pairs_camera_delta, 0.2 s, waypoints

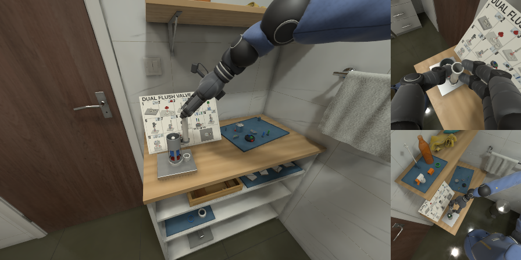R -36 -68 494, -63 53 57, 29 -52 80, 13, tips 0 -18 175, 15 19 177, -15 17 177. Base. Head 16 31. Camera 460, 0 -86 -51

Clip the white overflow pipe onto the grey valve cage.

position x=+0 y=+5 z=+3 grip=-13 thumb thumb_x=+0 thumb_y=+27 thumb_z=-13 index index_x=+0 index_y=-21 index_z=-9 middle middle_x=+0 middle_y=-21 middle_z=-9 | base forward=+0 left=+0 turn_left=+0.0
